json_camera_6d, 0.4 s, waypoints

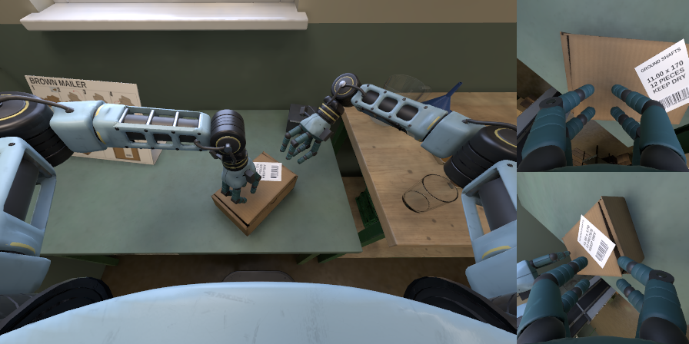R 106 -56 576, -57 70 43, 73 18 66, 39, tips 18 -28 131, 19 28 131, -19 28 131, -19 -28 131. L -43 56 534, 7 59 80, 63 -65 42, 22, tips 18 19 131, 19 -19 131, -19 -19 131, -19 19 132. Base. Head 0 57. Camera 608, 0 -54 -84
{"right": {"position": [0.106, -0.056, 0.576], "rotation": [-0.390, -0.689, 0.611, 0.725, 0.178, 0.665], "gripper": 0.039, "thumb": [0.018, -0.028, 0.131], "index": [0.019, 0.028, 0.131], "middle": [-0.019, 0.028, 0.131], "ring": [-0.019, -0.028, 0.131]}, "left": {"position": [-0.043, 0.056, 0.534], "rotation": [-0.769, -0.480, 0.421, 0.635, -0.648, 0.420], "gripper": 0.022, "thumb": [0.018, 0.019, 0.131], "index": [0.019, -0.019, 0.131], "middle": [-0.019, -0.019, 0.131], "ring": [-0.019, 0.019, 0.132]}, "base": [0.000, 0.000, 0.000], "head": [-0.001, 0.998]}

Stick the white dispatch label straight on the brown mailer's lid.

{"right": {"position": [0.096, -0.044, 0.605], "rotation": [-0.653, -0.570, 0.500, 0.594, 0.025, 0.804], "gripper": 0.040, "thumb": [0.018, -0.028, 0.131], "index": [0.019, 0.027, 0.131], "middle": [-0.019, 0.027, 0.131], "ring": [-0.019, -0.027, 0.131]}, "left": {"position": [-0.039, 0.064, 0.532], "rotation": [-0.838, -0.388, 0.383, 0.538, -0.700, 0.469], "gripper": 0.023, "thumb": [0.019, 0.020, 0.131], "index": [0.019, -0.020, 0.132], "middle": [-0.019, -0.019, 0.131], "ring": [-0.019, 0.019, 0.132]}, "base": [0.000, 0.000, 0.000], "head": [0.000, 0.998]}
